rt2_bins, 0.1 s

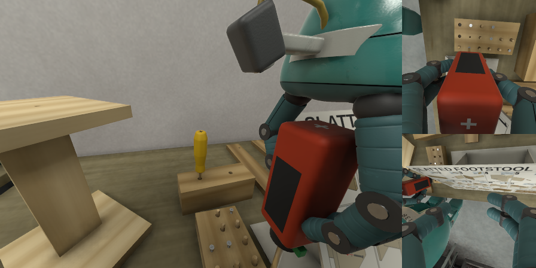R 379 -336 1122, -9 31 -94, 20 -92 -33, 50, tips 0 -34 145, 12 33 147, -12 33 147. L 303 -92 967, -1 3 -100, 98 22 -1, 35, tips 0 26 144, 12 -26 146, -12 -26 146. Base. Head 0 22. Camera 201 0 1068, 93 0 -38, 0 -100 0

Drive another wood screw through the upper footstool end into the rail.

0 128 128 128 128 128 128 154 128 128 128 128 128 128 128 128 128 128 128 127 128 128 128 215 128 128 128 128 128 128 128 128 128 128 128 128 128 128
